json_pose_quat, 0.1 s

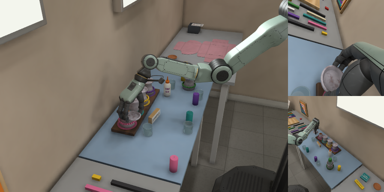R 669 422 946, -1 0 -100, 40 91 -1, 69, tips 20 11 149, 31 98 150, 8 99 150, -14 51 67. Base. Camera 151 1353 1699, 38 -77 -52, -90 -44 -1
{"arm": {"position": [0.669, 0.422, 0.946], "rotation": [0.003, -0.207, -0.978, 0.002], "gripper": 0.069, "thumb": [0.020, 0.011, 0.149], "index": [0.031, 0.098, 0.150], "middle": [0.008, 0.099, 0.150], "ring": [-0.014, 0.051, 0.067]}, "base": [0.000, 0.000, 0.000]}

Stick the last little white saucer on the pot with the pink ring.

{"arm": {"position": [0.710, 0.392, 0.947], "rotation": [0.001, -0.208, -0.978, 0.002], "gripper": 0.054, "thumb": [0.020, 0.022, 0.149], "index": [0.030, 0.093, 0.150], "middle": [0.008, 0.094, 0.149]}}
